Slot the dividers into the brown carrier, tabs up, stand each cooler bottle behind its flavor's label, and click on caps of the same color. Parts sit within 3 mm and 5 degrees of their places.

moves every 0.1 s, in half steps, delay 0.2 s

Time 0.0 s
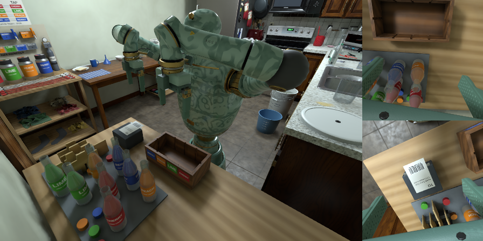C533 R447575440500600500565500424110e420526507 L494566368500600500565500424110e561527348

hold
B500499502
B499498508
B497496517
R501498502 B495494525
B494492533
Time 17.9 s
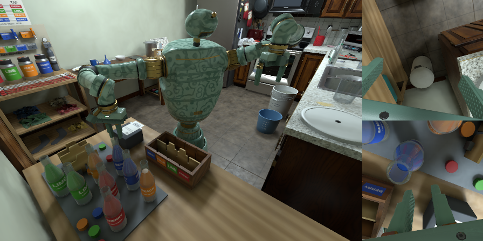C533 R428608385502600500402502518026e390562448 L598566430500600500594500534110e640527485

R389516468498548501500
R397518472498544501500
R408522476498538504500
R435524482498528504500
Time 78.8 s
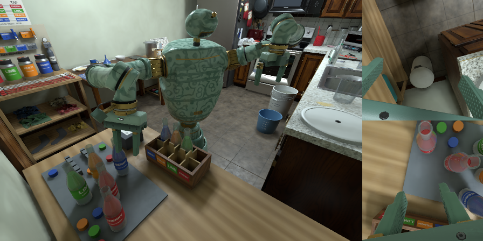C533 R459588341496597475402501522048e419551412 L598566430500600500594500534110e640527485

R470526452491488502500
R484526475
R495518491496498501500
hold
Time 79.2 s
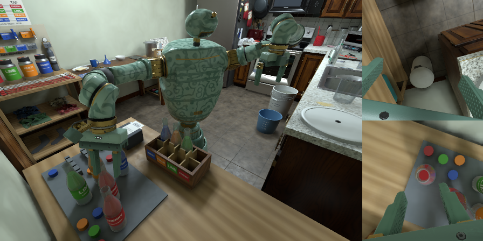C533 R450592325498594467401501510048e422554409 L598566429500600500594500534110e640527485

R500500500
hold
hold
R499510496
R498526491
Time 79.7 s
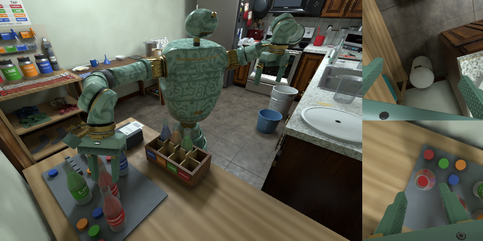C533 R449595324498594466400501510048e422555409 L598566430500600500594500534110e640527485

R497544484
R497558479
R497552481
R500536487
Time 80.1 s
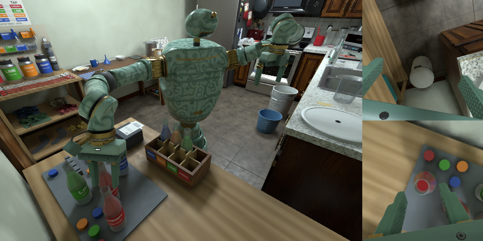C533 R449600322498594466400501510048e424557408 L598566430500600500594500534110e640527485

R500518494
hold
hold
R498498501500500500460
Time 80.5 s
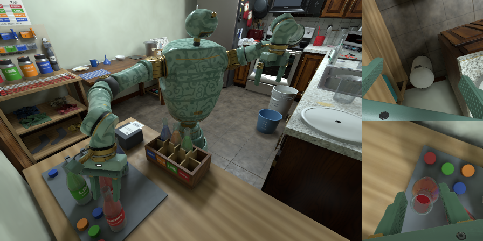C533 R449609319498594466400501510048e427561406 L598566430500600500594500534110e640527485

R498498501500500500460
R498498501500500500471
hold
hold
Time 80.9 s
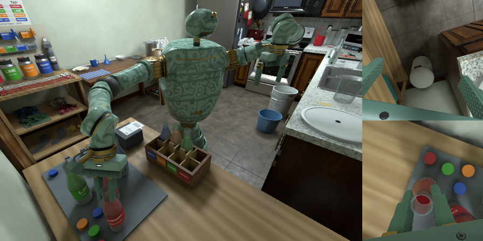C533 R448609319498594466400501510026e427561406 L598566430500600500594500534110e640527485

hold
R503484503
R511468509
R533452527
R556442547
R569442559
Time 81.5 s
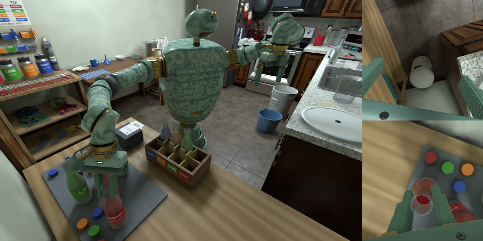C533 R451604321497594466400501510026e425559407 L597566429500600500594500534110e640527485

R574446563
R576452564
R579452564
R580452566
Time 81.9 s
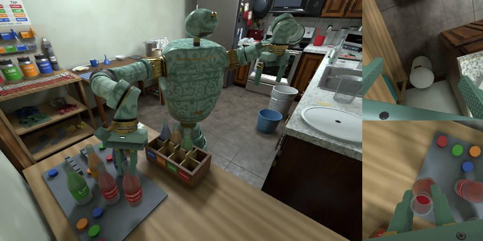C533 R466593334497594466400501510026e423554409 L598566429500600500594500534110e640527485

R578454567
R578456567
R580456566
R581456568
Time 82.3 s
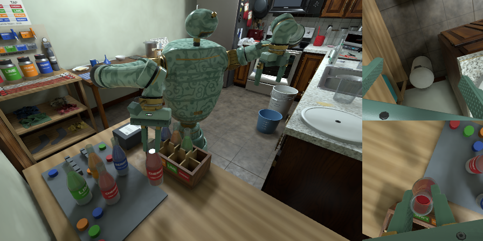C533 R480585346497594466400500510026e425550408 L598566429500600500594500534110e640527485

R581460568
R582464569
R582468569
R581476570
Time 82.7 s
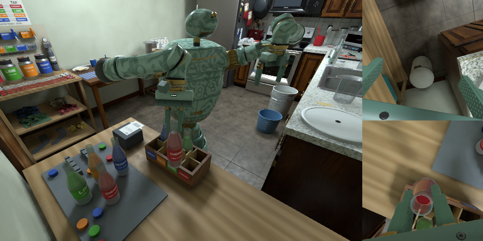C533 R497577360497594466400500510026e432544406 L598566429500600500594500534110e640527485

R580486569
R569504559
R552522545
R528530526
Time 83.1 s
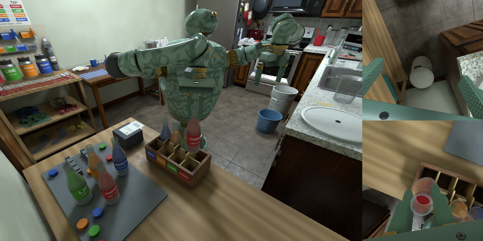C533 R514574374497594466400501510026e444539403 L598566430500600500594500534110e640527485

R509524511
R503510503
hold
R500498503
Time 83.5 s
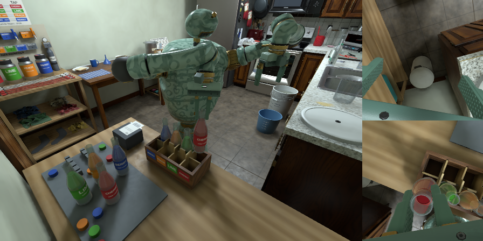C533 R519580379497594466400501510026e449542401 L598566429500600500594500534110e640527485

hold
R498500501
R498510501
R498524501
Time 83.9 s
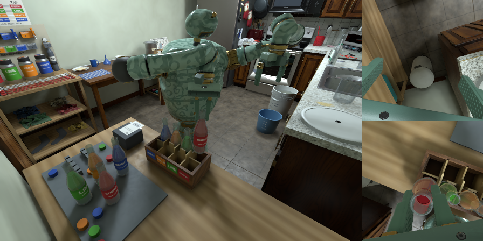C533 R519581379497594466400501509026e450542401 L598566429500600500594500534110e640527485

R498536501
R498546501
R498560501
R498572501
